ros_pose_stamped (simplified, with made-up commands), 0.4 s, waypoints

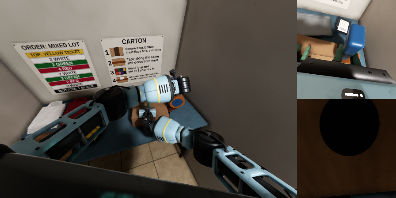R 626 108 116, 96 22 -19, -23 97 0, 30. L 649 -68 267, 77 8 -63, 20 -97 12, 22. Base. Head 9 41. Camera 94 12 650, 74 11 -66, 15 -99 0
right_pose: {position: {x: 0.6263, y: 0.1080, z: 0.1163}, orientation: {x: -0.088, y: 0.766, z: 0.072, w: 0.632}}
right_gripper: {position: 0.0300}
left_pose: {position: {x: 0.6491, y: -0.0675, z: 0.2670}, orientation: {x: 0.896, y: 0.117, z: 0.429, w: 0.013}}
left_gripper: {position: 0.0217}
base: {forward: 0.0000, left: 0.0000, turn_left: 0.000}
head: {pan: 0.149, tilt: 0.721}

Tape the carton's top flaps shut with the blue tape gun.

right_pose: {position: {x: 0.6271, y: 0.1041, z: 0.1091}, orientation: {x: -0.089, y: 0.770, z: 0.067, w: 0.629}}
left_pose: {position: {x: 0.6495, y: -0.0566, z: 0.2728}, orientation: {x: 0.897, y: 0.120, z: 0.425, w: 0.007}}
left_gripper: {position: 0.0000}
base: {forward: -0.0001, left: 0.0000, turn_left: 0.000}
head: {pan: 0.152, tilt: 0.723}
